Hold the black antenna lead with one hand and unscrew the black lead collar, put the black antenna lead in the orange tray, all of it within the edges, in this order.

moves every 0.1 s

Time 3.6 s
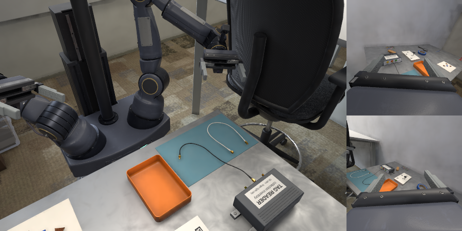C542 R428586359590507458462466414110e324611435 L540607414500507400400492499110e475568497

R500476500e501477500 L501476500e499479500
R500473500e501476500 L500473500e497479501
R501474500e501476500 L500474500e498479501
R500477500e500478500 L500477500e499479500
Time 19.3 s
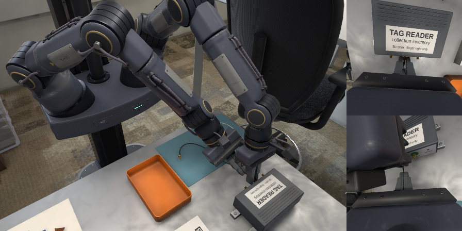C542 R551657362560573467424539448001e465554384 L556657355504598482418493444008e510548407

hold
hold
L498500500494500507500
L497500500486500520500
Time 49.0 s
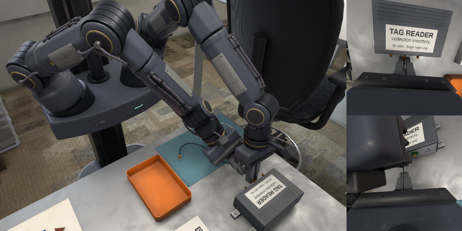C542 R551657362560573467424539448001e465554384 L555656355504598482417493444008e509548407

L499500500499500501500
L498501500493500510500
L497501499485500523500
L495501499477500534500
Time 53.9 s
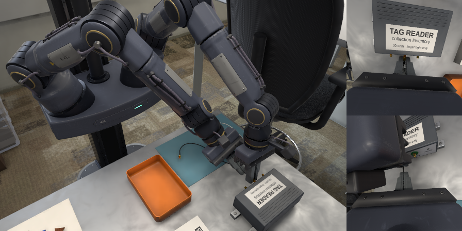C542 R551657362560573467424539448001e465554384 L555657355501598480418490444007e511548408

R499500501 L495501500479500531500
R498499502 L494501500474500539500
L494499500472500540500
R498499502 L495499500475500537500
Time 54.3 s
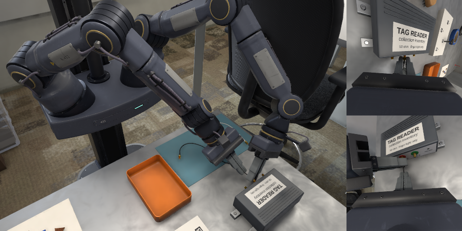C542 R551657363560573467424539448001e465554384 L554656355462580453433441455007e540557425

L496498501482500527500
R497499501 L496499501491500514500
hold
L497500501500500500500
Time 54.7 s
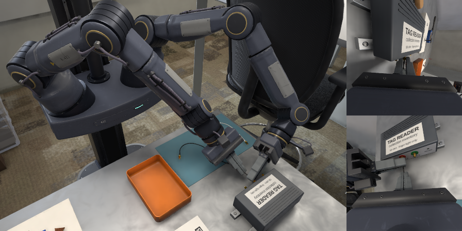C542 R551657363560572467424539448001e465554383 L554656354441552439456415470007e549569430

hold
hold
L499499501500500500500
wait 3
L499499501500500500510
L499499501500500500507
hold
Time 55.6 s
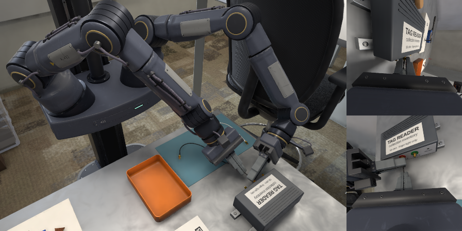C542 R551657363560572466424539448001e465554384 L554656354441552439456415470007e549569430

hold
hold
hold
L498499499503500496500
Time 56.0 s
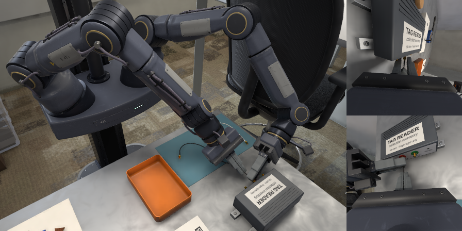C542 R551657363560572466424539448001e465554384 L554656355441553439456415470014e549569430

R499500500 L498501499510500485500
L498501500519501473500
L499501501526500464500
L500500502529500459500
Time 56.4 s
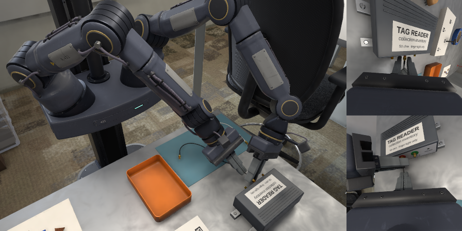C542 R551657363560573467424539448001e465554384 L554657355469586459428451451014e536555422

L501499502526500461500
R499499500 L503498501521500469486
L502498500513500481500
hold
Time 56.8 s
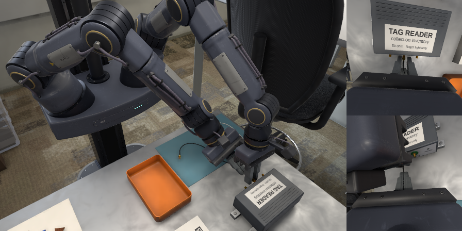C542 R551657362560573467424539448001e465554384 L555656355504598482418492444013e510548408

hold
hold
hold
L498500501498500503500
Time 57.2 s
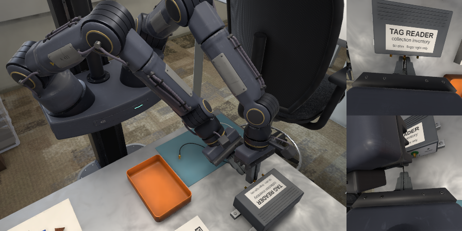C542 R551657362560573467424539448001e465554384 L555657355504598482417493444008e509548407

L497501500491500514500
L496501500482500526500
L495501500475500537500e573524540
L495500499472500542500
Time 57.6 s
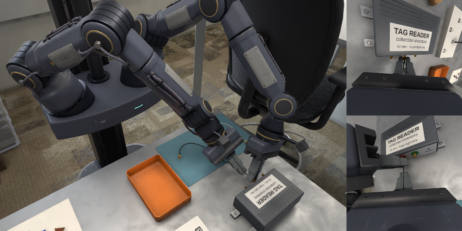C542 R551657363560573467424539448001e465554384 L555656355465583456430446453008e530551419

L496499499473500539500
L497498499479500530510
L497499500489500516507
L498499500497499505500
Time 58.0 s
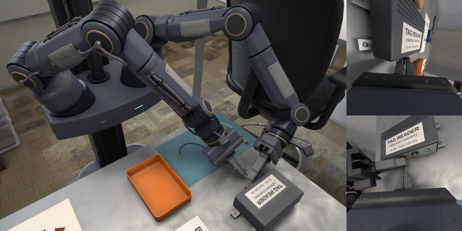C542 R551657362560573467424539448001e465554384 L554656354441552439456415471008e549569429

hold
L498499500500500500500
hold
L499500500502500497500
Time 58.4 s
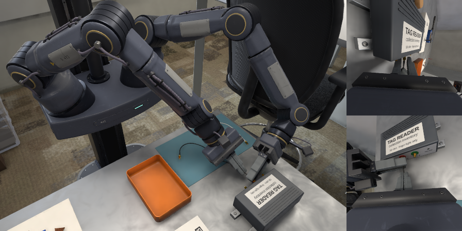C542 R551657362560573467424539448001e465554384 L554656354441552439456415470014e549569429

L499501500510500486500
L499501501519500474500
L499501501525500464500
L501501502529500459500
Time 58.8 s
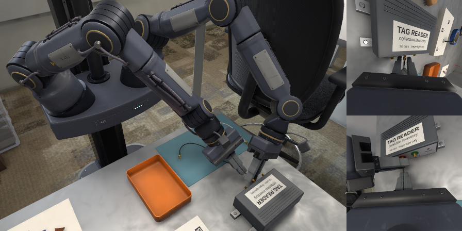C542 R551657362560573467424539448001e465554384 L554657355468585458429449451014e537555422

L502499502527500461500
L503497502522500467486
L502498501514500479500
hold
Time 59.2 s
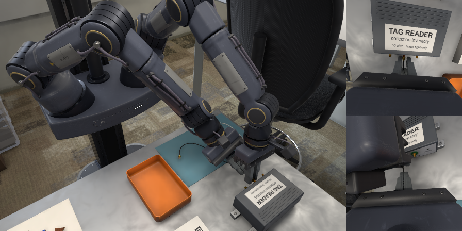C542 R551657362560573467424539448001e465554384 L555657355502598481418491444012e510548408

hold
hold
hold
L499500500499500501500
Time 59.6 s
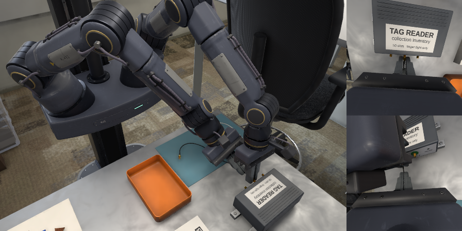C542 R551657362560573467424539448001e465554384 L555657355504598482418492444008e509548407

L497500500492500512500
L497501499483500525500
L495501499475500536500
L496500499472500541500
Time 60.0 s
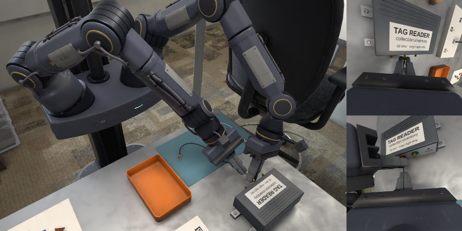C542 R551657363560573467424539448001e465554384 L554656355468585457429449452007e530551418

L496499499474500538500
L497498499477499533510
L498498499487499519507
L498499499495499507500
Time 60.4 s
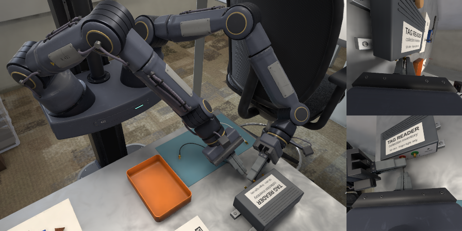C542 R551657362560573467424539448001e465554384 L554656355440552439456415470007e549569430

hold
hold
hold
L499499501501500498500
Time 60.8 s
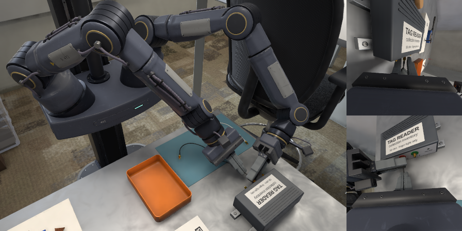C542 R551657363560573467424539448001e465554384 L554656354441552438456415470014e550569430

L499500501508501489500
L499501501517501477500
L499501500525500465500
R498499500 L500501502529500459500
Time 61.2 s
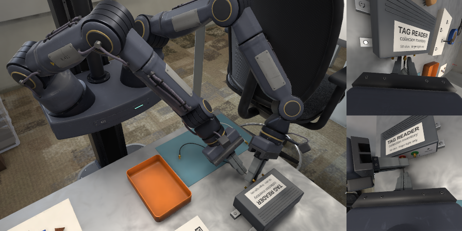C542 R551657362560573467424539448001e465554384 L554657355459578452435439455014e538556423

L501499502527500460500
L502498502523500465486
L502498501515500477500
L501498500507500490500
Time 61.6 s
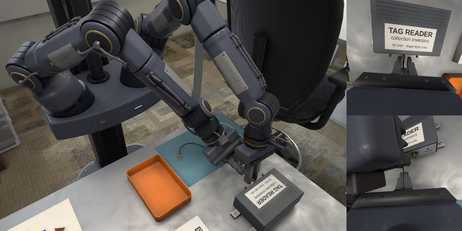C542 R551657362560573467424539448001e465554384 L555656355503598481418492444014e511547408

hold
hold
hold
L498500501499500501500
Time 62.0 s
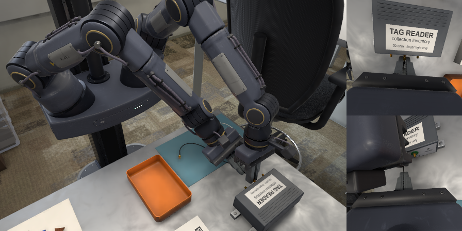C542 R551657363560573467424539448001e465554384 L555656355504598482417493444008e509548407

L497501501493500510500
L496501500485500523500e550505526
L495501500477500535500e570519536
L495500499472500542500e576538540
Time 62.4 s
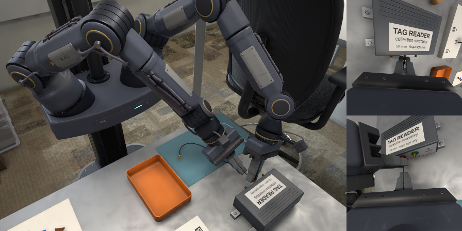C542 R551657363560573467424539448001e465554384 L555656355470586458428451451007e527550417

L495499499473500540500
L496499499477500533510
L497499500485499521507
hold
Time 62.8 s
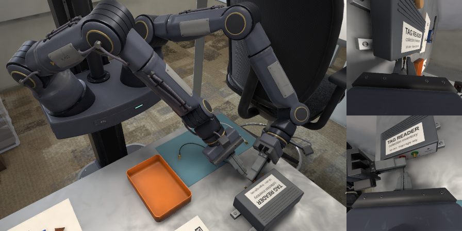C542 R551657362560573467424539448001e465554384 L554656355441552438456415470017e549568429

hold
L499499500501500499500
L499500500507500490500
L499501501516500478500
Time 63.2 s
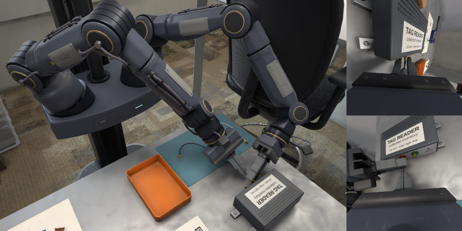C542 R551657363560573467424539448001e465554384 L554656355446561442449421465014e547567428

L498500501524501466500
L500501502529501459500
L502500501528500460500
L503498501524500464486
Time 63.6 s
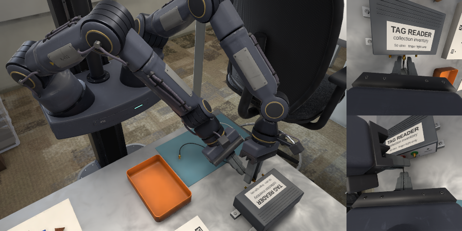C542 R551657362560573467424539448001e465554384 L554657355489595472420475446014e523549414

L502498501516500476500
L500498501507500489500
hold
hold
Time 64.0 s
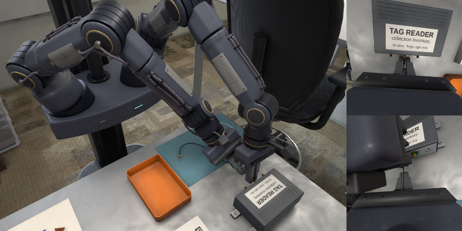C542 R551657363560573467424539448001e465554384 L555657355504598481417493444008e509548407

hold
hold
L498500500494500509500
R498499501 L496500500486500521500
L495501500478500533500
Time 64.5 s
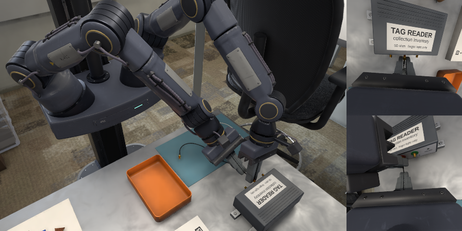C542 R551657363560573467424539448001e465554384 L555657355485594469421470447007e519548412

R498500502 L494500500473500540500
L495499500473500540500
L495498501476500535500
R497499501 L496498501484500523500
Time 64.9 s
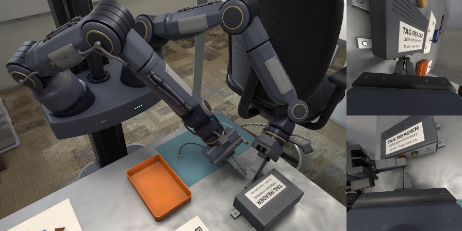C542 R551657363560573467424539448001e465554383 L554656355443557440452418468007e546564428

L497499501492500511500
L497499502
hold
L499499501500500500500
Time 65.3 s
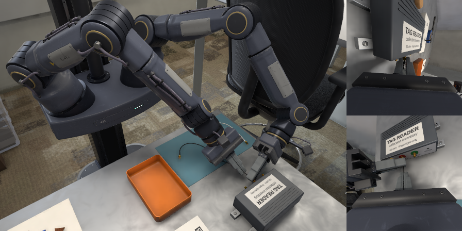C542 R551657363560572467424539448001e465554383 L554656355441552438456415471007e549569430

hold
L499499501
hold
hold
L499499500
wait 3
L499499500500500500510
L499499500500500500507
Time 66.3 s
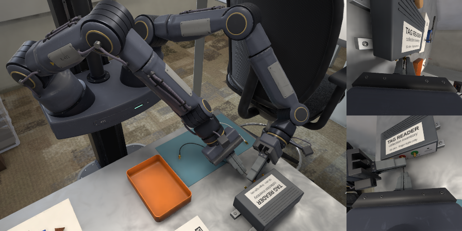C542 R551657363560572466424539448001e465554384 L554656355440552439456415471007e550569430

hold
hold
hold
hold
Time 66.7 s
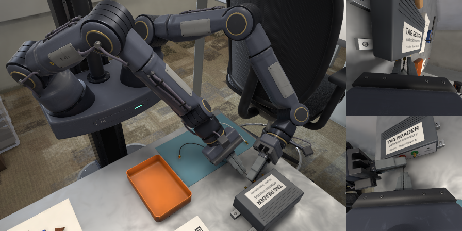C542 R551657363560572466424539448001e465554384 L554656354441552438456415471014e550569430

R498499501 L498499501503500496500
R499499500 L498500501511500485500
L498501500519500473500
R498499499 L499501501526500464500
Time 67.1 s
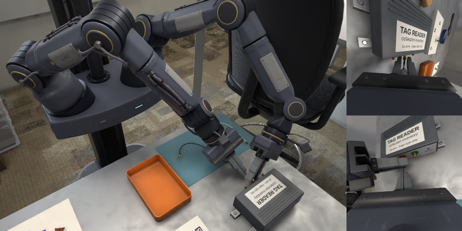C542 R551657363560573467424539448001e465554384 L554657355457575450437436457014e542559426

L501501502529500460500
L502499502527500461500
L502498501521500468486
L502498501512500481500
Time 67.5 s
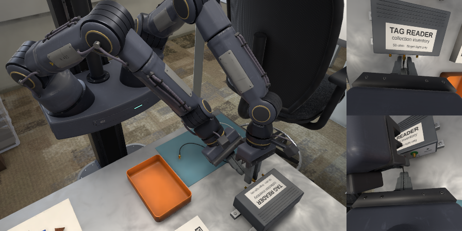C542 R551657362560573467424539448001e465554384 L555657355501598480418489444014e514547410

L500499501
hold
hold
hold
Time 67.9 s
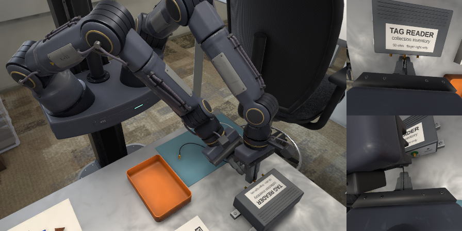C542 R551657362560573467424539448001e465554384 L555657355504598481418493444008e509547407

L498500500499500503500
L497500500491500514500
L496501499482500526500
L495501499474500537500e576524541
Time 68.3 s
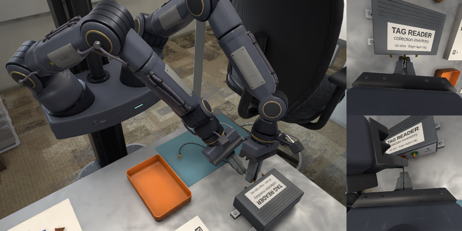C542 R551657363560573467424539448001e465554384 L555657355480592465423463448007e522548414

L495499499471500542500e574543540
L496498499473500539500
L497498499479500530510
L498498499488500517507
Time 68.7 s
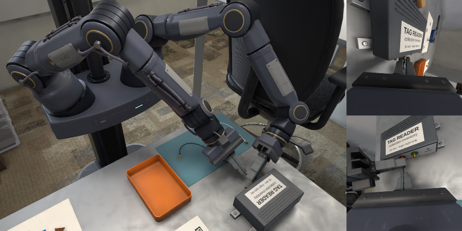C542 R551657362560573467424539448001e465554383 L554656355443557441452419467007e547566428

L498499499496500506500
hold
L499500501502499497500
L499501501510500486500
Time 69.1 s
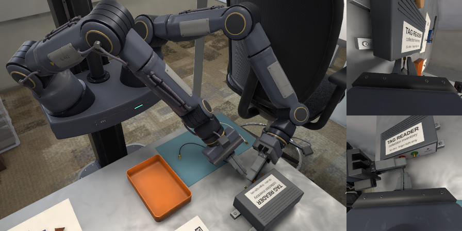C542 R551657362560573467424539448000e465554383 L554656355442555440454417468014e549569429

L499501501519500474500
L499501500526500464500
L501501502529500459500
L502499502527500461500
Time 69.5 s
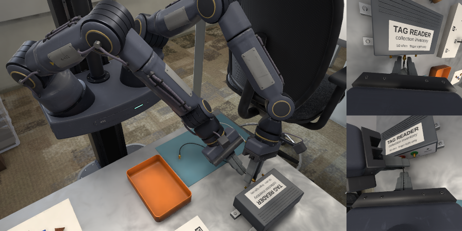C542 R551657362560573467424539448000e465554384 L554657355480592467423464447014e529551417

L502497502522500467486
L501498501513500479500
hold
hold
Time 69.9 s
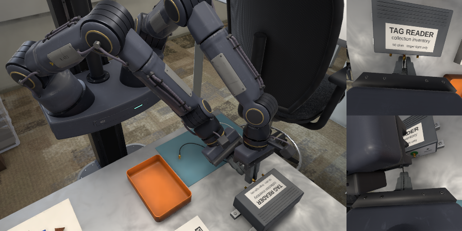C542 R551657362560573467424539448000e465554384 L555657355504598481418493444009e509548407

hold
R499499501 L499499500
L499499500499500502500
L498500500492500513500
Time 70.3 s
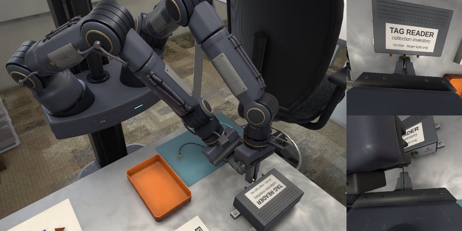C542 R551657363560573467424539448000e465554384 L555657355503598481418492444007e509548407

L497500499483500525500
L496500499475500536500e573521539
L496499498471500542500
L496498498473500538500
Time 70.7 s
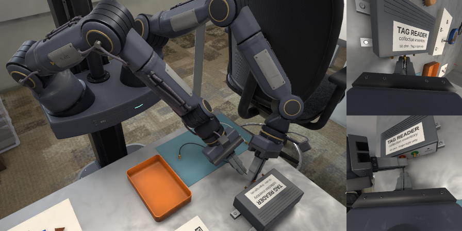C542 R551657363560573467424539448000e465554384 L554656355454573449439433459007e537555422

L497498499478499531510
L498498499487499518507
hold
hold
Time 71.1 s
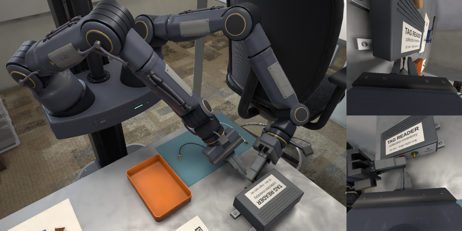C542 R551657363560573467424539448000e465554384 L554656354441552438456415471017e549569429

L498500501502500498500
L499501501509500488500
L499502501518500476500
L499501501525500464500
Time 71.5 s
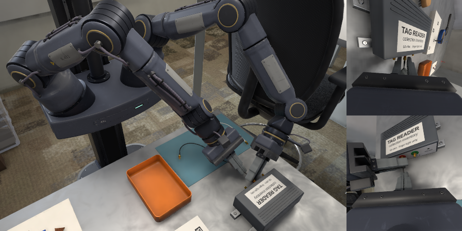C542 R551657363560573467424539448000e465554384 L554657355455573449439433458014e543561425

L500501502529500459500
L502499502527500460500
L502498501523500466486
L502498501514500479500
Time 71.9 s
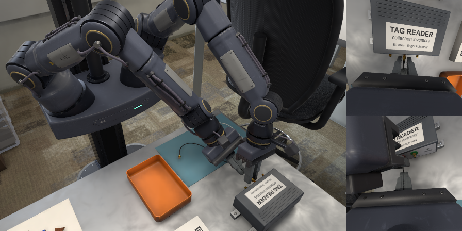C542 R551657363560573467424539448000e465554384 L555657355500598479418488444014e514548410

L500498500507500490500
hold
hold
hold
